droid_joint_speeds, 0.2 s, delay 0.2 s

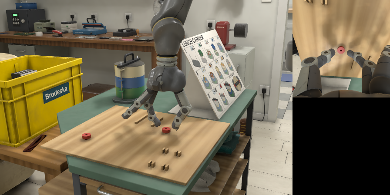R joints -17 41 11 118 -28 25 33, 475 208 46, 2 0 -100, 100 10 2, 37, tips 0 -31 176, 30 124 158, 0 29 178, -30 125 157. Torso joints 758. Base. Camera 59 1044 415, 48 -83 -30, -87 -50 -2

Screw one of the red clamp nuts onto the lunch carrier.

[0.01, 0.01, 0.00, -0.01, 0.00, -0.01, 0.00, 0.76, 0.000, 0.000, 0.000, 0.000, 0.000, 0.000, 0.000, 0.000, 0.000, 0.000, 0.000, 0.000, 0.000, 0.000, 0.000, 0.00]
